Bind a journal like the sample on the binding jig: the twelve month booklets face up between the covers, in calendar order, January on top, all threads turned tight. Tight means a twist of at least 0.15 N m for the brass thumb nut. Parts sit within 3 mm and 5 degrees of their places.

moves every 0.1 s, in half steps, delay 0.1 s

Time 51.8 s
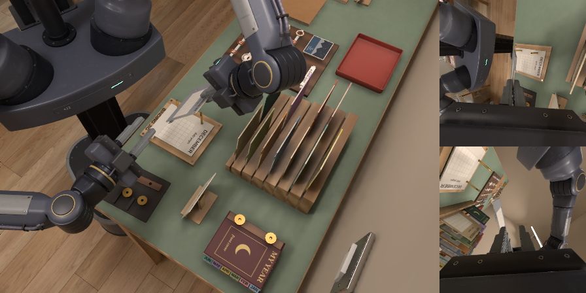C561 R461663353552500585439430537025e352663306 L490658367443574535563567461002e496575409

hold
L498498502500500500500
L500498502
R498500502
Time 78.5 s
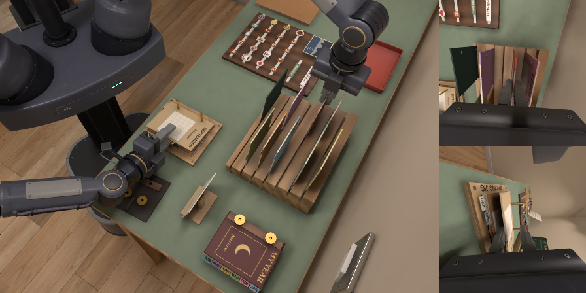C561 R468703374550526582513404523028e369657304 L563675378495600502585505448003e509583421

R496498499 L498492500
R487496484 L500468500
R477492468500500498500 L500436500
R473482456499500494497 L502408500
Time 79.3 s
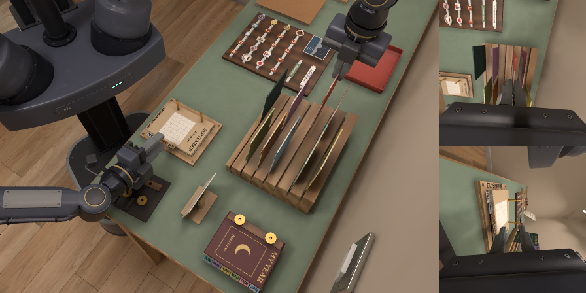C561 R462696363552523582503403525025e360654303 L564649377496600502585505448002e504577422

R498452488495496473500 L456414492508500511500
R498454488495496473500 L425458490512500518500
R498452488492496471500 L400502489514500522500
R498452488492496471500 L390532489515500526500
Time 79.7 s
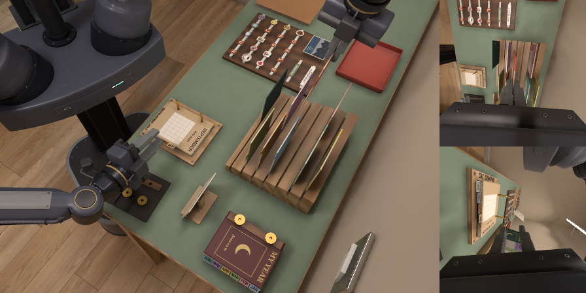C561 R462686360553516583483406529025e356655303 L553636375486599508584516449002e501574421

R496452489495496473500e487518507 L390538489515500526500
R496454489495496473500 L392538489515500526500
R495454487493498473500 L391536487515500524500
R497452486492498471500 L389538487515500526500
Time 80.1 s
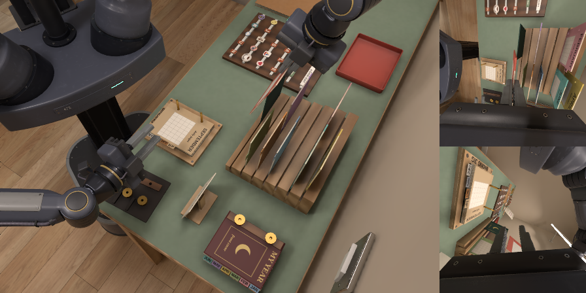C561 R462677358554509584464413533025e353658304 L530644372469593519580536452002e498571419

R496452489494496471500 L389538487515500526500
R496454489495496473500 L390538489515500526500
R496458491493496475500 L392536489513500524500
R496466493494498481500 L394534488513500524500
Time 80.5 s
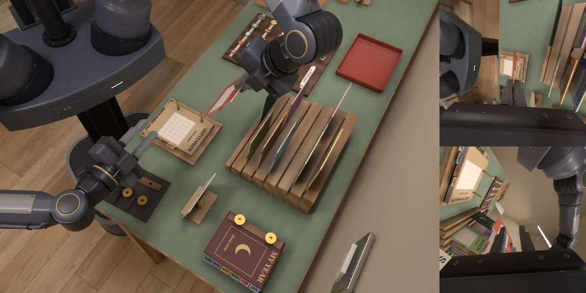C561 R461667355553503585446424536025e352659305 L507652369453584529571555456002e497572415

R499476496497498486500 L398534488515500524500
R500488498498498492500 L415528490512500520500
R500494500 L440520494509498515500
L467510496504498507500
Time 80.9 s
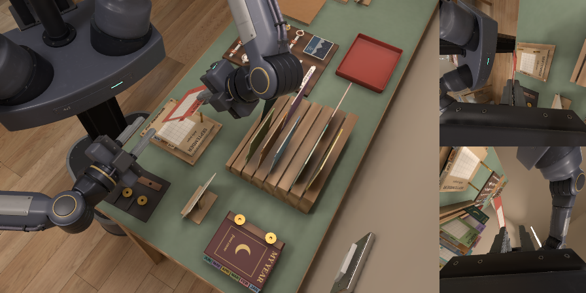C561 R461663353552500586439430537025e352660305 L488658367441573536562569462002e497575409

L486502501
R498500502
L500498502
hold
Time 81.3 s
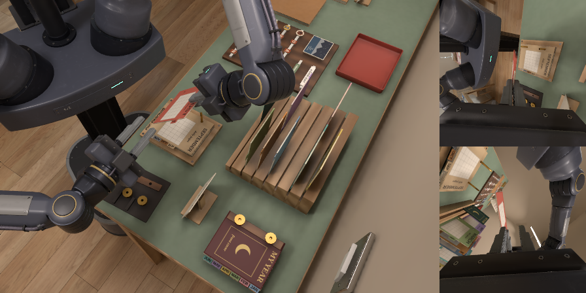C561 R461663354552500586439430537025e352660305 L485659366440571536561570463002e497576408

hold
L500500502
L502500502
hold
hold
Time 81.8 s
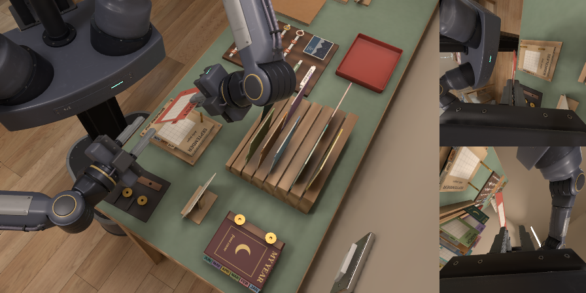C561 R461663354552500586439429537025e352660305 L486660366440571536561570463002e497576407

hold
R519514502
R538526507 L498498502
R550526525
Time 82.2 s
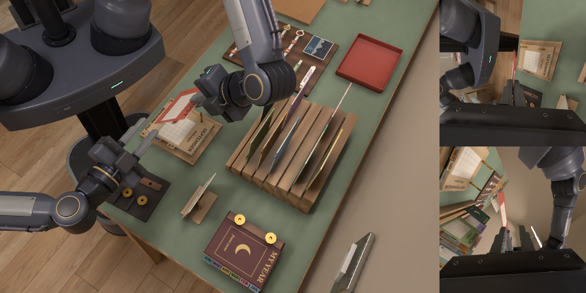C561 R463665354552500586439429537025e354660305 L486660366440571536561570463002e497577407

R547516542
R538508550
R527502542
R513498524
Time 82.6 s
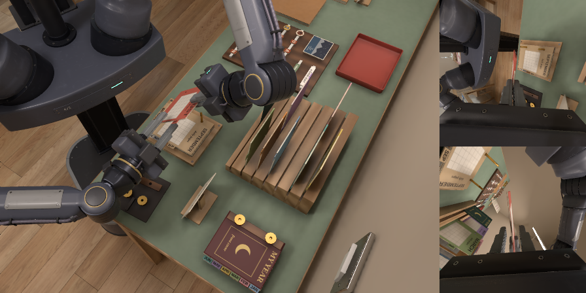C561 R472668361551500586439430537025e363663306 L486660366440571536561570463002e497576407

R504498509
Re499510504
R498498500500500500475
R498498500
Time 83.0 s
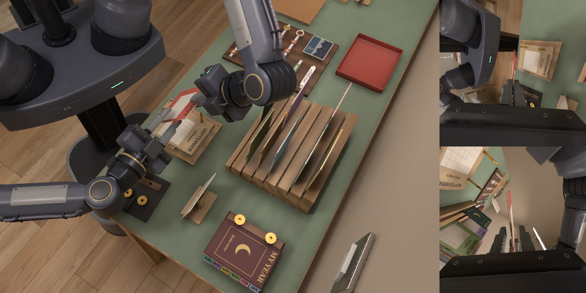C561 R474668363552500586439429537025e365664306 L486659366440571536561570463002e497576407

hold
hold
hold
hold
